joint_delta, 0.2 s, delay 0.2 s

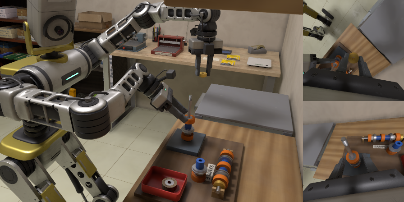R joints 93 15 -87 107 -136 85 82, 506 42 129, 75 16 -64, 21 -98 0, 54. L joints 131 20 -129 58 -47 94 142, 537 199 234, 0 0 -100, 90 44 0, 29. Torso joints 337. Base. Camera 648 -786 554, -27 87 -41, 95 31 2

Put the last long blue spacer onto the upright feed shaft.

R503634503608513482481500 L501499500498500502499471 T499 B500500500
